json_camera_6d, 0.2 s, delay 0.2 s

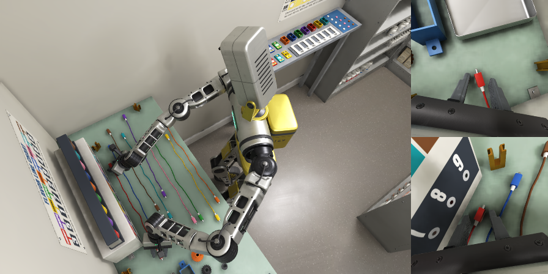R -449 140 1336, -67 23 71, 33 -76 56, 39. L -192 491 1161, -2 80 59, -100 3 -7, 38. Base. Camera 1277, 5 -48 -88
{"right": {"position": [-0.449, 0.140, 1.336], "rotation": [-0.668, -0.603, -0.435, 0.326, -0.764, 0.557], "gripper": 0.039}, "left": {"position": [-0.192, 0.491, 1.161], "rotation": [0.080, 0.593, -0.802, -0.997, 0.034, -0.075], "gripper": 0.038}, "base": [0.000, 0.000, 0.000]}

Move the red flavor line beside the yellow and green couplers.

{"right": {"position": [-0.449, 0.140, 1.336], "rotation": [-0.668, -0.604, -0.435, 0.327, -0.763, 0.557], "gripper": 0.039}, "left": {"position": [-0.192, 0.491, 1.161], "rotation": [0.080, 0.593, -0.801, -0.997, 0.033, -0.075], "gripper": 0.000}, "base": [0.000, 0.000, 0.000]}
